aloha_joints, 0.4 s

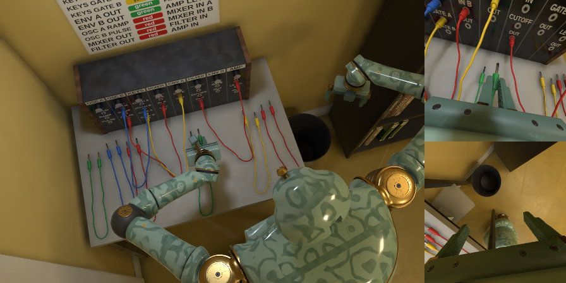R joints 107 77 -118 106 -118 86 -135, 414 -434 924, 0 -1 -100, -66 -75 1, 110. L joints 82 36 -108 115 34 -74 -67, 528 91 908, 74 -20 -64, -25 -97 2, 12. Torso joints 339. Base. Camera 20 225 2227, 34 -12 -93, -46 -89 -6
[1.435, 0.620, -1.877, 1.999, 0.600, -1.289, -1.167, 0.11, 1.873, 1.339, -2.061, 1.845, -2.057, 1.502, -2.351, 1.00, 0.339, 0.000, 0.000, 0.000]

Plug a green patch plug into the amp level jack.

[1.617, 0.669, -1.784, 2.136, 0.858, -1.399, -1.217, 0.00, 1.873, 1.339, -2.061, 1.845, -2.058, 1.503, -2.351, 1.00, 0.339, 0.000, 0.000, 0.000]
